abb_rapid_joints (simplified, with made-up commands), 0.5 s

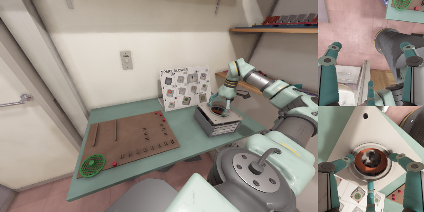R joints 87 106 -74 90 -136 129 48, 222 -682 139, 0 0 -100, 35 94 0, 95, tips 0 -53 147, 49 27 146, -49 27 147. L joints 130 54 -83 116 -109 148 -65, 319 265 347, 0 0 -100, 22 -98 0, 142, tips 0 82 147, 71 -41 147, -71 -41 147. Torso joints 329. Base. Head -42 36. Camera 88 -60 530, 60 -54 -59, -67 -74 0
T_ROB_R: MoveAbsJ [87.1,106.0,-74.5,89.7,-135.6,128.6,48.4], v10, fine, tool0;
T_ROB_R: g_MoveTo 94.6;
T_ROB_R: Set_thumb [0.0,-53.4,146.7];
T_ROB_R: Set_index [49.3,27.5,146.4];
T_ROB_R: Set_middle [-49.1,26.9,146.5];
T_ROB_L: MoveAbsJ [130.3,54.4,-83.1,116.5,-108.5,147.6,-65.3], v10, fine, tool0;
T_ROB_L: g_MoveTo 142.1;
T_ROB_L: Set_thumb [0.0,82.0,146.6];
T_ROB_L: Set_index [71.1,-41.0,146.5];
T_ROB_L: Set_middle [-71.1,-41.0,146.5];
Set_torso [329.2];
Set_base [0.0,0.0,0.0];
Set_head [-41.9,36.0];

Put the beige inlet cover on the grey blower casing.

T_ROB_R: MoveAbsJ [87.3,105.9,-74.9,90.5,-135.4,128.3,49.5], v10, fine, tool0;
T_ROB_R: g_MoveTo 80.2;
T_ROB_R: Set_thumb [0.0,-26.0,141.6];
T_ROB_R: Set_index [10.6,6.3,136.3];
T_ROB_R: Set_middle [-9.3,6.0,136.0];
Set_base [0.0,0.2,0.0];
